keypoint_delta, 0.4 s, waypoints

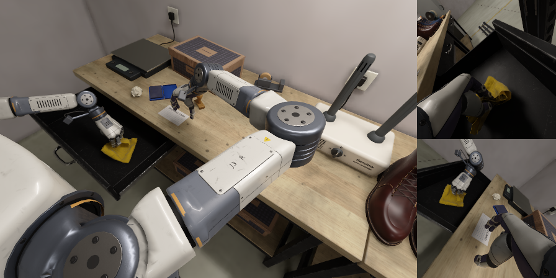R -81 516 565, 0 100 0, -79 0 61, 67, tips 15 6 125, 21 88 126, 4 88 125, -9 33 67, -20 35 61. L -410 711 548, -6 100 4, -81 -7 58, 0, tips 15 -37 125, 25 -49 125, 7 -50 127, -10 -43 56, -22 -42 51. Base. Camera 1510, 2 77 64, 100 -3 0

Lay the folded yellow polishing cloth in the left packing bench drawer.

R500500500503501497496501503t500499500r500500499l501500500 L482504510521503488521499488t501485495i498506498m498508496r500500500l500500500 B500500500
